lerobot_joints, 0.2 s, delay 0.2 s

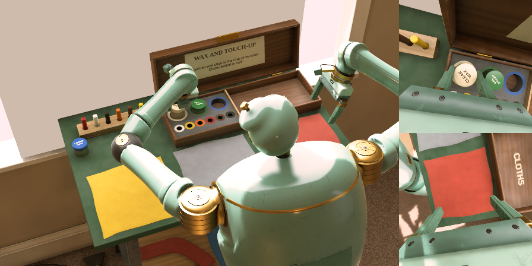R joints 103 74 -56 122 158 -121 4, 443 -283 936, 0 34 -94, 100 1 1, 110. L joints 106 28 -75 89 101 -111 94, 683 136 870, 42 1 -91, 1 -100 -1, 49. Torso joints 131. Base. Camera -763 533 2272, 66 -22 -72, -33 -94 -2
{"right_j1.pos": 102.9, "right_j2.pos": 74.1, "right_j3.pos": -55.8, "right_j4.pos": 121.8, "right_j5.pos": 157.8, "right_j6.pos": -121.3, "right_j7.pos": 4.5, "right_grip.pos": 100, "left_j1.pos": 106.3, "left_j2.pos": 28.2, "left_j3.pos": -74.7, "left_j4.pos": 89.4, "left_j5.pos": 100.5, "left_j6.pos": -110.7, "left_j7.pos": 93.9, "left_grip.pos": 44, "t1.pos": 130.6, "forward.pos": 0.0, "left.pos": 0.0, "turn_left.pos": 0.0}

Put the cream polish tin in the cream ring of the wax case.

{"right_j1.pos": 102.9, "right_j2.pos": 74.1, "right_j3.pos": -55.8, "right_j4.pos": 121.9, "right_j5.pos": 157.8, "right_j6.pos": -121.3, "right_j7.pos": 4.4, "right_grip.pos": 100, "left_j1.pos": 104.7, "left_j2.pos": 28.4, "left_j3.pos": -75.0, "left_j4.pos": 89.9, "left_j5.pos": 98.5, "left_j6.pos": -109.3, "left_j7.pos": 93.6, "left_grip.pos": 37, "t1.pos": 130.7, "forward.pos": 0.0, "left.pos": 0.1, "turn_left.pos": 0.0}
